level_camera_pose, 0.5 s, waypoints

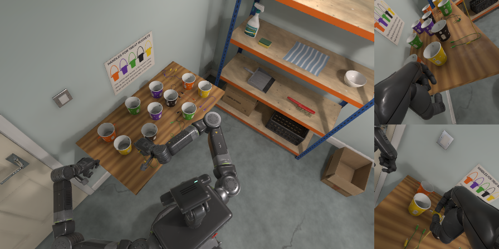R -187 1081 481, -25 96 16, -72 -29 63, 0, tips 18 36 106, 19 54 108, 7 45 63, -10 43 56, -22 41 51. L -442 1180 393, 5 100 -2, -42 0 -91, 11, tips 17 -28 106, 18 -66 108, 6 -44 74, -10 -40 66, -21 -39 60. Base. Camera 2143, 6 85 52, 100 -7 0
R453770370475596516428471563000t500500500i500500500m500500500r500500500l500500500 L390795348505600498458500409011t500500500i500500500m500500500r500500500l500500500 B500500500

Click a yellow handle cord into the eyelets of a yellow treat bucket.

R455760370474595516420469552000t501513493i503487491m500500501 Lm500500499
